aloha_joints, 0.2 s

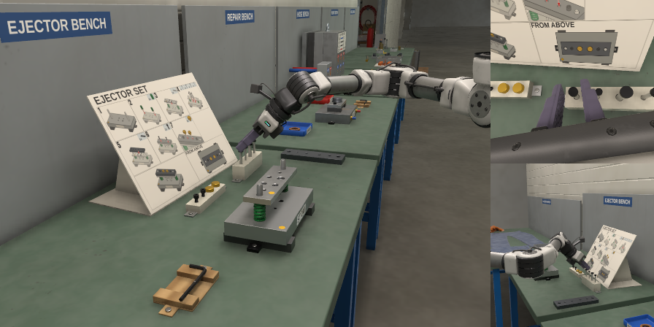R joints 41 89 -87 115 -125 64 56, 816 188 93, 65 30 -70, 42 -91 0, 24. Torso joints 612. Base. Camera 158 1130 435, 54 -78 -32, -83 -56 -2
[0.723, 1.559, -1.514, 1.999, -2.188, 1.126, 0.974, 0.22, 0.612, 0.000, 0.000, 0.000]

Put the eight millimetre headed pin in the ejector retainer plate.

[0.718, 1.553, -1.521, 1.989, -2.197, 1.119, 0.972, 0.22, 0.612, 0.000, 0.000, 0.000]
